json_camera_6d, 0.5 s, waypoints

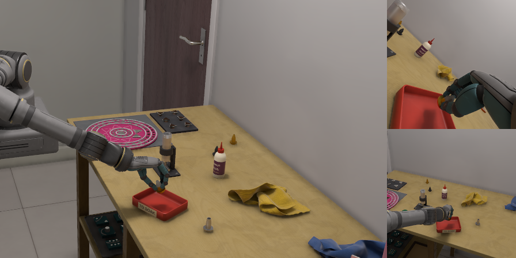R -94 151 1524, 35 83 44, 92 -39 0, 7, tips 13 28 105, 20 47 105, 5 47 105. Base. Camera 1618, 7 -92 -39
{"arm": {"position": [-0.094, 0.151, 1.524], "rotation": [-0.171, -0.402, 0.899, 0.919, -0.394, -0.002], "gripper": 0.007, "thumb": [0.013, 0.028, 0.105], "index": [0.020, 0.047, 0.105], "middle": [0.005, 0.047, 0.105]}, "base": [0.000, 0.000, 0.000]}

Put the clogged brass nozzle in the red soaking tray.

{"arm": {"position": [-0.100, 0.188, 1.540], "rotation": [-0.171, -0.402, 0.900, 0.919, -0.393, -0.002], "gripper": 0.000, "thumb": [0.014, 0.035, 0.102], "index": [0.019, 0.042, 0.103], "middle": [0.005, 0.044, 0.104]}, "base": [0.000, 0.000, 0.000]}
